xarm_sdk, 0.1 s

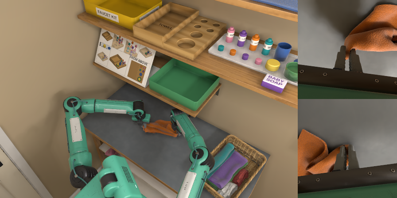R 710 102 22, 8 -3 -100, -39 -92 0, 6. L 593 301 69, 18 -1 -98, 40 -91 8, 9. Base. Camera -167 -389 1362, 54 45 -71, 61 -79 -4
right.set_servo_cartesian([709.7, 101.5, 21.6, -179.8, -4.9, -22.7])
right.set_gripper_position(43)
left.set_servo_cartesian([592.9, 300.9, 69.4, 175.5, -9.2, 24.2])
left.set_gripper_position(68)
base.move(0.0, 0.0, 0.0)

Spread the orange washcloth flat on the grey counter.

right.set_servo_cartesian([690.1, 94.2, 31.6, -178.5, -5.7, -29.4])
right.set_gripper_position(0)
left.set_servo_cartesian([586.0, 301.5, 74.3, 176.2, -9.3, 20.1])
left.set_gripper_position(35)
base.move(0.0, -0.1, 0.0)
